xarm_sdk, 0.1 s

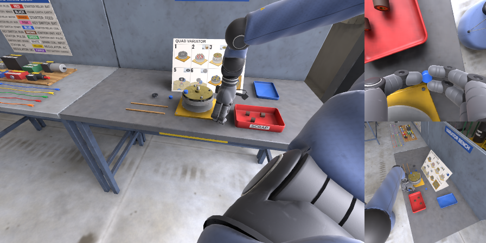R 422 -599 23, 1 0 -100, -24 97 -1, 9, tips 0 -17 157, 15 14 159, -15 15 160. Base. Head -43 39. Camera 115 -66 483, 57 -53 -63, -68 -73 0
arm.set_servo_cartesian([422.1, -598.6, 22.8, -179.7, 0.5, -166.4])
arm.set_gripper_position(49)
arm.move_thumb(0.0, -16.7, 157.3)
arm.move_index(15.2, 14.3, 159.3)
arm.move_middle(-15.2, 14.8, 159.7)
base.move(0.0, 0.0, 0.0)
head.move(-42.9, 38.8)

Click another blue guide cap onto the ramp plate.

arm.set_servo_cartesian([422.6, -597.9, 28.4, -179.8, 0.4, -166.4])
arm.set_gripper_position(0)
arm.move_thumb(0.0, -11.3, 155.2)
arm.move_index(15.2, 9.3, 157.3)
arm.move_middle(-15.2, 8.8, 156.7)
